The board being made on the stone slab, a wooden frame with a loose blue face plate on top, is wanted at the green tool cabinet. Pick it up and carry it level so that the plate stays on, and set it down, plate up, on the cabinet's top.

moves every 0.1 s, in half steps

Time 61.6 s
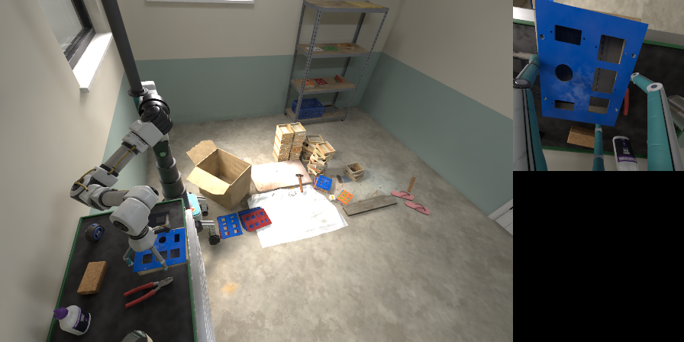C546 R417720340500600500491500400145t500382690i546530705m445531700e348683391

R438532484
R458542489
R475548496
R488548498
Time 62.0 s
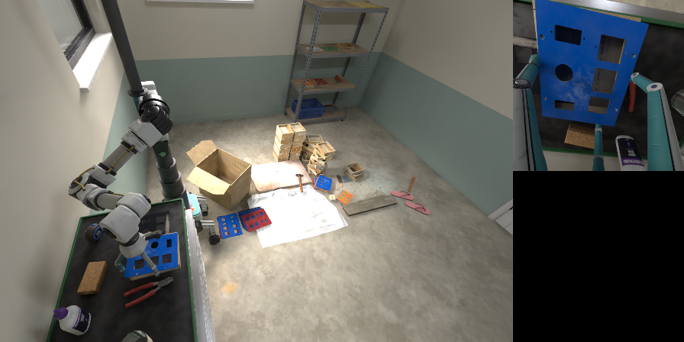C546 R408727337500600500491500400145t500382690i546530705m445531700e343685395

R494546501
R498540503
R500532503
R502524504
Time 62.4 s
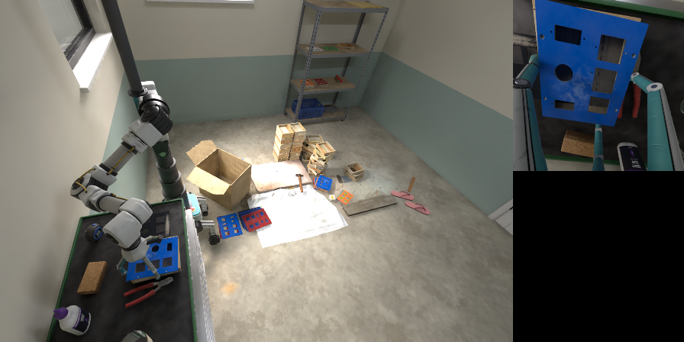C546 R408733337499600500491500400145t500382690i546530705m445531700e342687397

R502516501
R504508498
R504502495
R504500495
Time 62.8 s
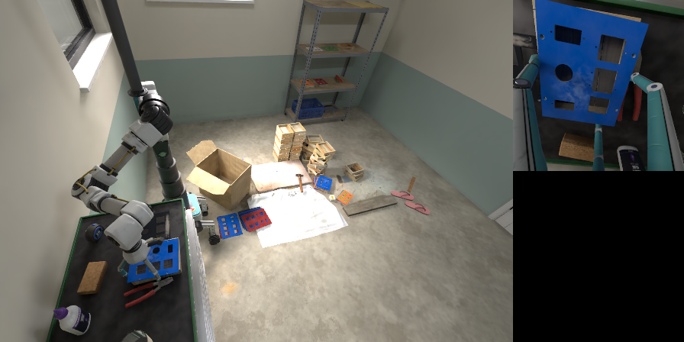C546 R408736336499600500491500400145t500382690i546530705m445531700e343688397

R502500497
R502502501
R502504501
R500504503
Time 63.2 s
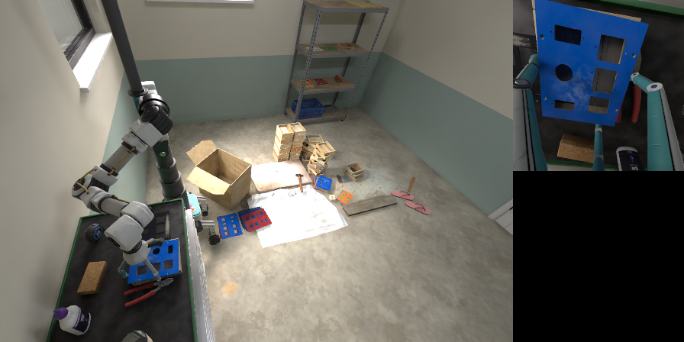C546 R408736336500600500491500400145t500381690i546529705m445531700e343688397

hold
R500500503500502500500
hold
hold
R502500501
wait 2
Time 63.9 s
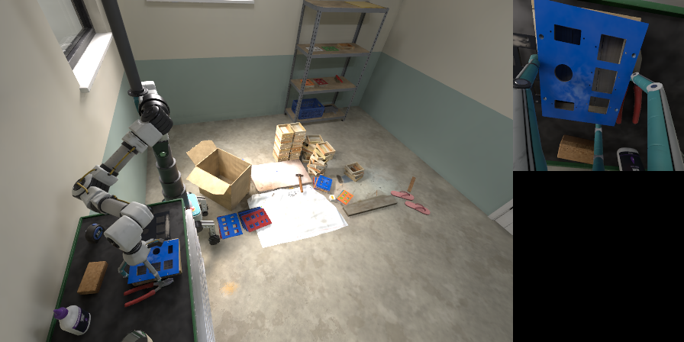C546 R408737336500600501491501400145t500381690i546529705m446531700e343689397

R502496501
R503492500
R502492497
R504494495
